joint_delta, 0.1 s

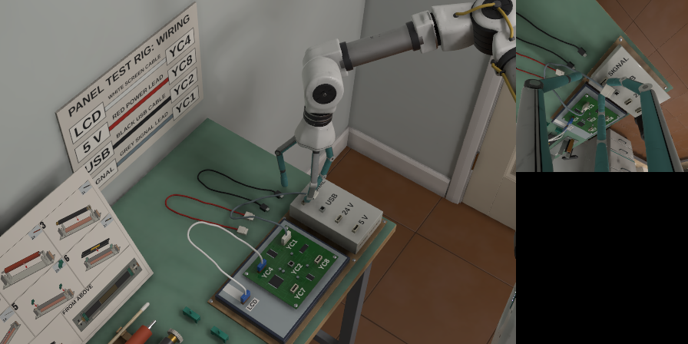R joints 106 57 -120 93 -74 68 28, 524 -248 87, -2 17 -99, -100 -3 1, 47, tips 0 -51 199, 18 7 201, -18 9 202. Torso joints 390. Base. Camera 142 731 1437, 29 -56 -78, -89 -46 0

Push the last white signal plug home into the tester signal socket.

R529457475511452516651485t500500500i493500499m508499498
